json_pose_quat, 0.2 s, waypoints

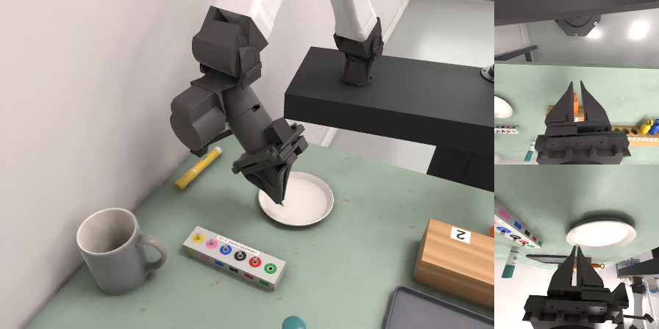R 444 -365 42, 15 62 -77, -97 25 1, 4. L 272 -19 110, 0 -1 -100, -1 100 -1, 14. Camera 862 -247 489, -70 -28 -66, -35 94 -3
{"right": {"position": [0.444, -0.365, 0.042], "rotation": [0.264, -0.573, 0.746, 0.211], "gripper": 0.004}, "left": {"position": [0.272, -0.019, 0.110], "rotation": [0.002, -0.006, 1.000, -0.006], "gripper": 0.014}}

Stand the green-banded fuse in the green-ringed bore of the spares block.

{"right": {"position": [0.462, -0.362, 0.061], "rotation": [0.186, -0.620, 0.745, 0.157], "gripper": 0.002}}
